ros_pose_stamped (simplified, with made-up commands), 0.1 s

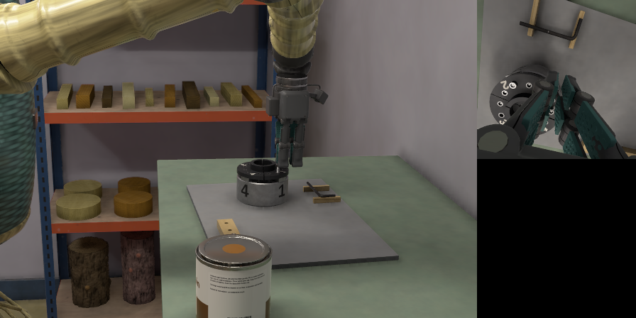R 700 42 108, 1 0 -100, -2 -100 0, 8. Base. Camera 300 -1291 517, 21 94 -29, 98 -21 2
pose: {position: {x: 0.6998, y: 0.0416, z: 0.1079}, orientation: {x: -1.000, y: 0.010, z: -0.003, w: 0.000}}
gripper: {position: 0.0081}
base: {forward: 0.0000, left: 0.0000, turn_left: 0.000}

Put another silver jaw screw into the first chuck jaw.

pose: {position: {x: 0.6991, y: 0.0416, z: 0.1037}, orientation: {x: -1.000, y: 0.010, z: -0.003, w: 0.001}}
gripper: {position: 0.0069}
base: {forward: -0.0001, left: 0.0000, turn_left: 0.000}
